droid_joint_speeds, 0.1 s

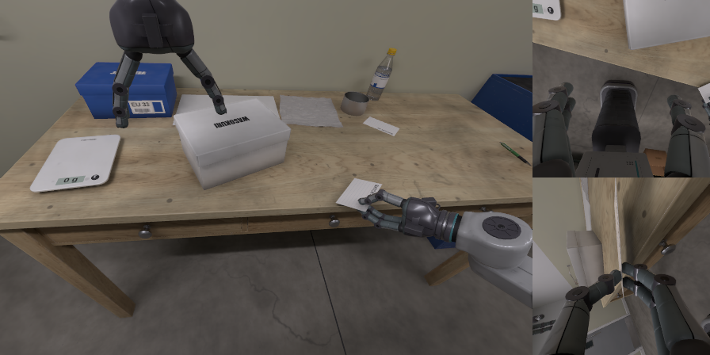R joints 111 130 -125 130 -45 22 -77, 452 -407 40, 80 43 -42, -37 -20 -91, 0, tips 0 -7 145, 12 7 147, -12 7 147. L joints 153 9 -113 84 140 -87 153, 565 -10 277, 0 0 -100, 0 -100 0, 126, tips 0 75 145, 12 -74 147, -12 -74 147. Torso joints 165. Camera 207 -32 469, 65 -27 -71, -32 -95 7

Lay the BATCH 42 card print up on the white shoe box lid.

[-0.50, -0.29, 0.97, 0.10, -0.01, -0.05, 0.74, 1.00, 0.000, 0.012, -0.001, 0.000, 0.000, 0.000, 0.000, -0.015, -0.008, 0.00, 0.00, 0.00, -0.01, 0.00, 0.00, 0.00, 0.00, 0.000, 0.000, 0.000, 0.000, 0.000, 0.000, 0.000, 0.000, 0.000, 0.000]
